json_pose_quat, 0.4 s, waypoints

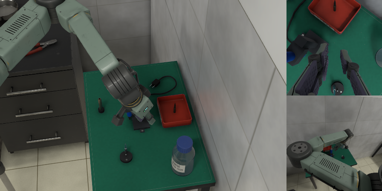R 675 51 99, 29 25 -92, 66 -75 0, 24. Camera 619 -687 1020, 4 67 -74, 100 -8 -2
{"arm": {"position": [0.675, 0.051, 0.099], "rotation": [0.069, -0.918, -0.344, -0.183], "gripper": 0.024}}

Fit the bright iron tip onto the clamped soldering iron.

{"arm": {"position": [0.592, -0.018, 0.093], "rotation": [0.057, -0.939, -0.287, -0.182]}}
